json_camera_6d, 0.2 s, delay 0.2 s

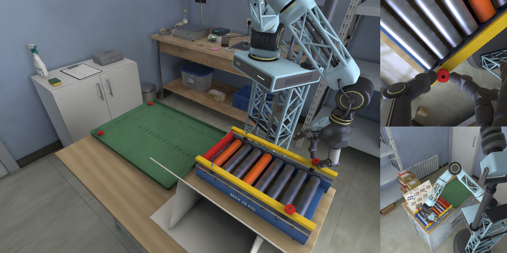R 469 119 804, 0 76 64, -9 -64 76, 22, tips 0 -25 175, 30 112 167, 0 21 177, -30 111 168. Base. Camera 715, 0 -80 -60
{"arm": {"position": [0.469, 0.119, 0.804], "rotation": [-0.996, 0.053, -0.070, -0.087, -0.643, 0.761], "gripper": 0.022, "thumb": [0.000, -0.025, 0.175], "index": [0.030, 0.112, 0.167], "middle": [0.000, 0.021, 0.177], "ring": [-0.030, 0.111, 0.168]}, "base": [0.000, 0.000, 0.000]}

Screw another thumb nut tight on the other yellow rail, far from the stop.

{"arm": {"position": [0.469, 0.119, 0.804], "rotation": [-0.935, -0.212, 0.284, 0.354, -0.608, 0.711], "gripper": 0.007, "thumb": [0.000, -0.010, 0.170], "index": [0.030, 0.099, 0.175], "middle": [0.000, 0.001, 0.169], "ring": [-0.030, 0.105, 0.172]}, "base": [0.000, 0.000, 0.000]}
